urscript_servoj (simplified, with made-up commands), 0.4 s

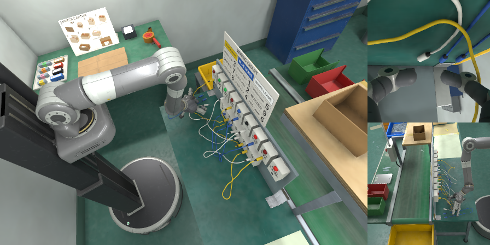R joints 13 83 20 106 11 -60 -92, 651 112 799, 73 19 -66, -15 98 12, 33, tips 0 -29 158, 30 125 157, 0 27 161, -30 123 158. Torso joints 956. Base. Camera 286 -576 1781, 17 53 -83, 87 -48 -13
servoj([0.2227, 1.4427, 0.3444, 1.8455, 0.1853, -1.0431, -1.6141])
rq_move(199)
set_thumb([0.000, -0.029, 0.158])
set_index([0.030, 0.125, 0.157])
set_middle([0.000, 0.027, 0.161])
set_ring([-0.030, 0.123, 0.158])
set_torso([0.956])
set_base([0.000, 0.000, 0.0000])

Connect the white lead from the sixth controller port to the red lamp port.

servoj([0.1537, 1.4828, 0.4239, 1.8024, 0.5514, -1.1815, -1.6135])
rq_move(200)
set_index([0.030, 0.125, 0.156])
set_middle([0.000, 0.028, 0.160])
set_ring([-0.030, 0.125, 0.157])
set_torso([0.957])
set_base([0.000, 0.000, -0.0002])
